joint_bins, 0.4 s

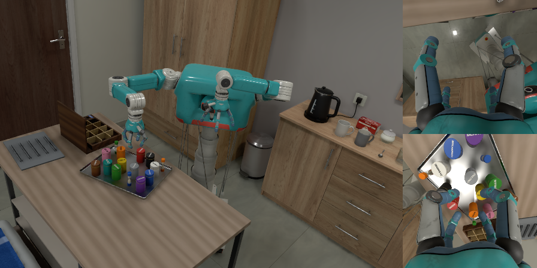R joints 78 63 -57 84 -89 101 -42, 522 -335 193, 0 -1 -100, -17 -99 1, 53, tips 0 -33 123, 33 0 123, 0 33 123, -33 0 123. L joints 113 35 -73 86 -66 97 -13, 418 31 309, 0 0 -100, 0 -100 0, 126, tips 0 73 123, 73 0 123, 0 -73 123, -73 0 123. Torso joints 420. Base. Camera 1819 7 1071, -86 -3 -51, -10 99 12

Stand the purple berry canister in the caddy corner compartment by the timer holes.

137 75 113 51 109 111 53 108 128 128 128 128 128 128 128 128 128 128 128 128 128 128 128 128 128 128 128 255 128 128 128 128 128 128 128 128 128 128 128 128 128 128 128 128
